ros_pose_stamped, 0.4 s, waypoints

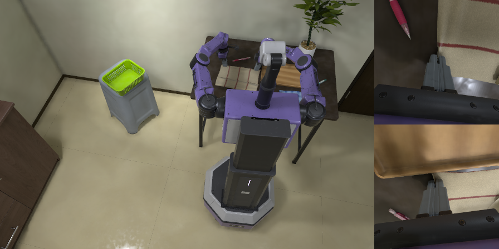R 624 -37 765, -2 17 -98, -100 1 2, 2. L 646 175 765, -5 -16 -99, -98 17 2, 2. Base. Camera -776 202 2186, 54 10 -84, 12 -99 -4
right_pose: {position: {x: 0.6244, y: -0.0372, z: 0.7652}, orientation: {x: -0.701, y: 0.708, z: 0.069, w: 0.055}}
right_gripper: {position: 0.0019}
left_pose: {position: {x: 0.6460, y: 0.1748, z: 0.7651}, orientation: {x: 0.641, y: -0.762, z: 0.047, w: 0.072}}
left_gripper: {position: 0.0021}
base: {forward: 0.0000, left: 0.0000, turn_left: 0.000}

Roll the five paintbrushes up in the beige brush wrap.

right_pose: {position: {x: 0.6220, y: -0.0367, z: 0.7710}, orientation: {x: -0.701, y: 0.708, z: 0.068, w: 0.055}}
right_gripper: {position: 0.0000}
left_pose: {position: {x: 0.6435, y: 0.1763, z: 0.7694}, orientation: {x: 0.641, y: -0.763, z: 0.047, w: 0.074}}
left_gripper: {position: 0.0000}
